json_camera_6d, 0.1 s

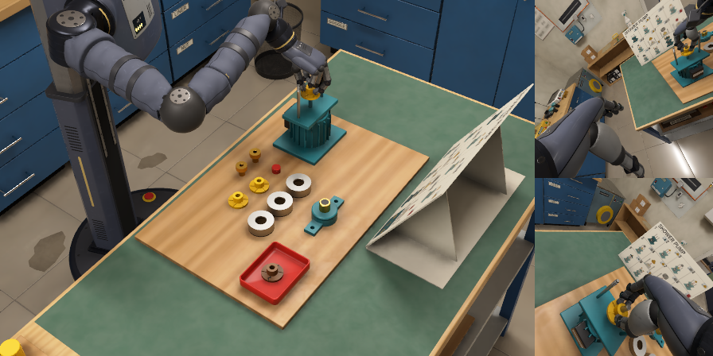R 104 -220 1760, 3 72 70, 98 12 -17, 15, tips 14 31 124, 24 61 125, 6 61 125, -10 43 56, -22 42 51. L 41 -598 1937, 3 71 70, -89 -30 34, 96, tips 15 12 123, 21 -106 124, 4 -106 125, -13 -107 122, -28 -104 102. Base. Camera 1261, -3 -71 -70
{"right": {"position": [0.104, -0.220, 1.760], "rotation": [0.206, -0.688, 0.696, 0.978, 0.123, -0.167], "gripper": 0.015, "thumb": [0.014, 0.031, 0.124], "index": [0.024, 0.061, 0.125], "middle": [0.006, 0.061, 0.125], "ring": [-0.010, 0.043, 0.056], "little": [-0.022, 0.042, 0.051]}, "left": {"position": [0.041, -0.598, 1.937], "rotation": [-0.451, 0.635, -0.627, -0.892, -0.299, 0.339], "gripper": 0.096, "thumb": [0.015, 0.012, 0.123], "index": [0.021, -0.106, 0.124], "middle": [0.004, -0.106, 0.125], "ring": [-0.013, -0.107, 0.122], "little": [-0.028, -0.104, 0.102]}, "base": [0.000, 0.000, 0.000]}

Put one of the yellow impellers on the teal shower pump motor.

{"right": {"position": [0.104, -0.203, 1.777], "rotation": [0.206, -0.689, 0.695, 0.978, 0.122, -0.169], "gripper": 0.000, "thumb": [0.015, 0.046, 0.120], "index": [0.022, 0.052, 0.122], "middle": [0.005, 0.053, 0.122], "ring": [-0.010, 0.042, 0.056], "little": [-0.021, 0.041, 0.051]}, "left": {"position": [0.041, -0.598, 1.937], "rotation": [-0.451, 0.635, -0.627, -0.892, -0.299, 0.339], "gripper": 0.096, "thumb": [0.015, 0.012, 0.123], "index": [0.021, -0.106, 0.124], "middle": [0.004, -0.106, 0.125], "ring": [-0.013, -0.107, 0.122], "little": [-0.028, -0.104, 0.102]}, "base": [0.000, 0.000, 0.000]}
